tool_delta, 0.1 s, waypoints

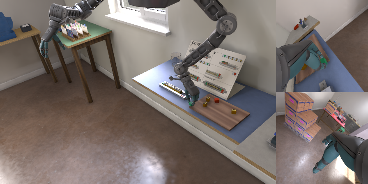R -544 461 1184, 0 100 0, -69 0 -72, 96, tips 15 -12 123, 21 106 124, 4 106 125, -13 107 122. L 214 868 1099, 0 100 0, -52 1 86, 10, tips 15 -29 124, 16 -63 125, 6 -43 69, -10 -41 61. Base. Camera 891, -8 56 83, 99 14 0

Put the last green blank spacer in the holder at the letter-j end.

R500500501 L500500485500500501490t501486496i502514496m500500496r500499496 B500500500
